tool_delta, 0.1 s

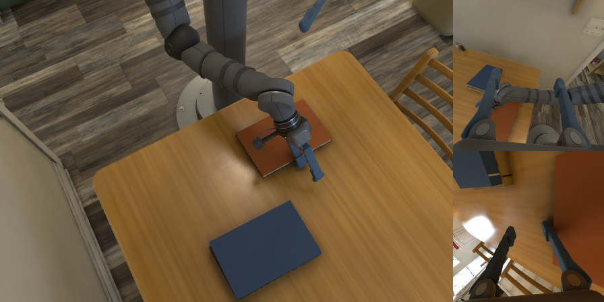R 201 1017 401, 41 81 -42, -40 58 71, 62. L 96 623 606, -71 40 -58, -63 0 78, 124. Camera 1806, -2 91 41, 100 3 0

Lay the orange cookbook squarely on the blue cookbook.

R496535477502497499500 L500500500
